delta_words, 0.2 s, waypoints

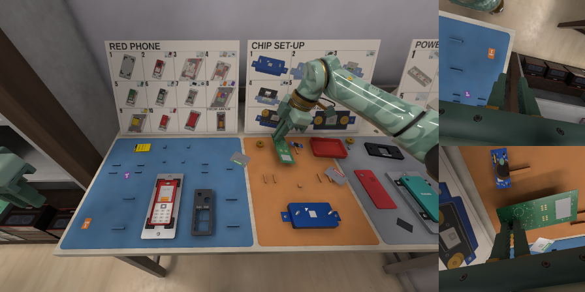R 190 400 409, -26 97 -1, 5 0 -100, 7. L -378 333 156, 0 100 0, -100 0 -1, 20. Base. Head 0 48. Camera 447, 0 74 67, 100 0 0

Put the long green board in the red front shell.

R left 8 up 19 near 4 tipaway 0 open 1 L right 1 away 1 tipaway 0 B500501500 E505500
